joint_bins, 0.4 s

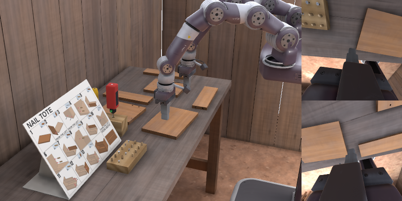R joints -36 65 5 70 0 39 41, 473 108 872, 0 0 -100, -9 -100 0, 0. L joints 31 55 15 76 -1 34 -35, 466 432 878, 0 0 -100, -9 -100 0, 0. Torso joints 774. Base. Camera -45 1879 1663, 34 -84 -42, -93 -37 0

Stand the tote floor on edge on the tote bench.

128 142 124 112 128 133 130 0 118 155 117 96 130 145 135 0 128 128 128 128
